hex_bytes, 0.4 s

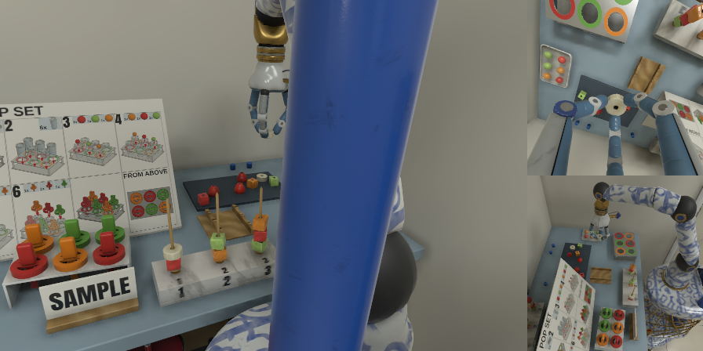R 19 220 778, 1 100 2, -96 1 -27, 26, tips 0 -21 146, 19 11 146, -18 10 146. Base. Camera 438, 2 40 92, 100 -5 0

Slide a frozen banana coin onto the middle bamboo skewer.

BBEA9473B8038039FAEB0800800800800800800800800800800800800
